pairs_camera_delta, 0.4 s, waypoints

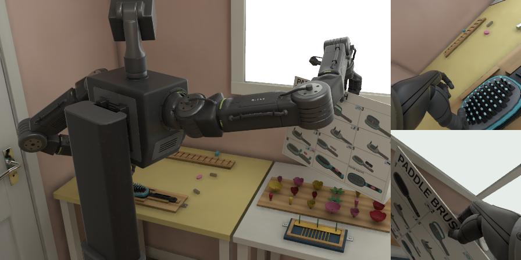R 473 -103 1379, 4 91 40, 68 -32 66, 0, tips 12 30 105, 16 42 105, 4 41 103, -11 38 102, -23 41 92. L -281 205 1810, 4 92 40, -40 38 -83, 30, tips 13 -10 91, 13 -68 91, 6 -37 62, -8 -34 56, -18 -33 50. Base. Camera 1758, -4 -92 -40

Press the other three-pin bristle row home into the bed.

R: position x=+0 y=+0 z=+0 thumb thumb_x=+0 thumb_y=+15 thumb_z=-6 index index_x=+0 index_y=-10 index_z=-4 middle middle_x=+0 middle_y=-1 middle_z=-1 ring ring_x=+1 ring_y=-2 ring_z=-1 little little_x=+0 little_y=+0 little_z=+0 | L: position x=+45 y=+5 z=-19 rotation rx=+0.1 ry=+0.0 rz=+0.0 grip=-1 thumb thumb_x=-1 thumb_y=-1 thumb_z=-1 index index_x=+0 index_y=+0 index_z=+0 middle middle_x=+0 middle_y=+1 middle_z=+0 ring ring_x=+0 ring_y=+1 ring_z=-1 little little_x=+1 little_y=+0 little_z=-1 | base forward=+0 left=+0 turn_left=+0.0
